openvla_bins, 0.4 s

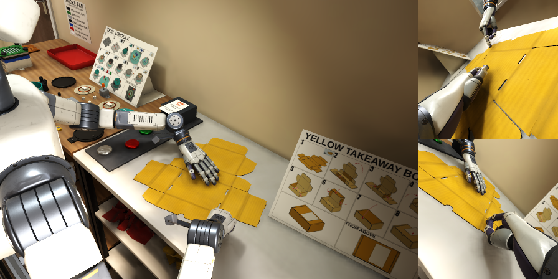R 17 281 919, 0 69 73, 38 -67 64, 0, tips 33 78 95, 29 99 125, 5 40 64, -10 38 59, -22 38 54. L -56 145 1166, 11 90 42, -64 -26 72, 27, tips 56 -104 74, 27 -143 98, 3 -150 106, -18 -143 99, -40 -123 85. Base. Camera 1575, 6 -81 -59

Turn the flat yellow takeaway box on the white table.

75 120 123 107 134 142 0 128 128 128 128 135 126 128 128 128 128 128 128 128 128 128 127 131 134 128 128 128 72 128 128 128 128 128 128 129 126 126 128 128 127 128 128 128 128 128 128
